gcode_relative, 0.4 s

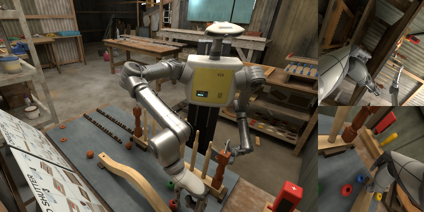R 771 -80 841, 22 -4 -98, 17 99 0, 32, tips 13 17 134, 16 82 135, 7 47 80, -11 44 72. L 260 138 634, 32 -56 77, -84 22 50, 104, tips 9 10 133, 25 -112 135, 6 -113 135, -11 -113 131. Base. Camera 1106 -121 1395, -86 -17 -49, -20 98 2

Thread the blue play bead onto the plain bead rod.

T1 G91 G1 X-0.3 Y0.3 Z-6.9 A0.0 B0.0 C0.0 S28.6
T1 M100 (thumb) -0.6 0.3 0.1
T1 M100 (index) 0.2 -0.1 0.0
T1 M100 (ring) 0.0 -1.0 -0.3
